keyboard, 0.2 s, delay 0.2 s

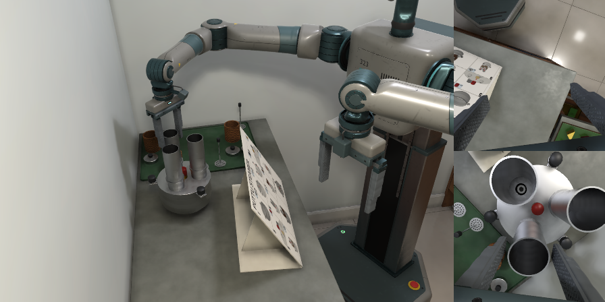R -239 798 1216, 0 100 0, -66 0 -75, 72. L 242 651 740, 0 100 0, 58 0 -82, 128. Base. Camera 1050, -3 58 82, 100 5 0

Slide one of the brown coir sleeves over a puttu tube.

R> a7 r31 w14 q2
